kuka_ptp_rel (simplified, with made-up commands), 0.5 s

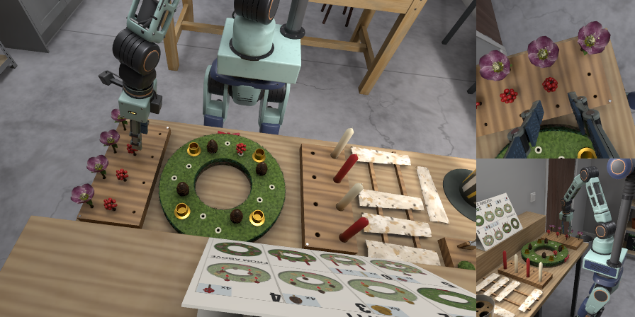R joints 20 26 -11 115 -9 34 67, 405 -273 94, 0 -20 -98, -100 -1 0, 46. Torso joints 426. Base. Camera 853 7 716, -56 0 -83, -11 99 7

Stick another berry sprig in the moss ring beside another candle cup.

PTP_REL {A1 3.44, A2 3.07, A3 0.35, A4 -3.53, A5 1.29, A6 -0.09, A7 -3.86}
